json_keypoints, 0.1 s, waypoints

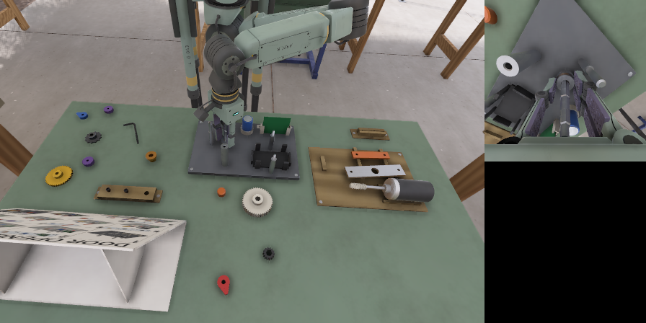R 547 -36 888, 0 1 -100, -87 -49 0, 30. Base. Camera 1026 -79 1411, -59 12 -80, 14 99 4
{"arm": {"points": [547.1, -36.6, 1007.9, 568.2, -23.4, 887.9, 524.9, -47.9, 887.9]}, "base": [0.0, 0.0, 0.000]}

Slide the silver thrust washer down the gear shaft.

{"arm": {"points": [546.7, -35.5, 1007.8, 573.1, -20.6, 887.8, 520.1, -50.7, 887.8]}, "base": [-0.4, 0.1, 0.000]}
